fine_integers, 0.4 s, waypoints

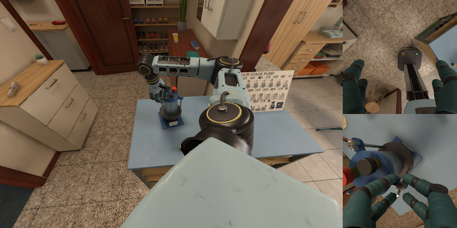R 414 -445 250, -7 -24 -97, 5 97 -25, 9, tips 19 -12 131, 19 14 132, -19 13 131, -19 -13 131. L 441 182 560, 0 0 -100, 0 -100 0, 112, tips 19 66 131, 19 -66 131, -19 -66 131, -19 66 131. Base. Head -57 50. Camera 96 -66 696, 35 -54 -77, -83 -55 0
41419,-44532,25006,-908,-30490,3811,943,1858,-1212,13091,1857,1350,13171,-1857,1252,13077,-1857,-1341,13139,44059,18164,56016,-31408,-2,24,11170,1857,6610,13104,1857,-6608,13104,-1857,-6609,13104,-1857,6614,13101,0,0,0,-9881,8697

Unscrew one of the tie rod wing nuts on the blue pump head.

41433,-44581,25023,14434,-25594,2668,532,1858,-1230,13097,1857,950,12971,-1857,1282,13087,-1857,-1082,13050,44039,18156,56021,-31414,-2,-3,11170,1857,6610,13104,1857,-6608,13104,-1857,-6609,13104,-1857,6614,13101,-6,-5,3,-9876,8697
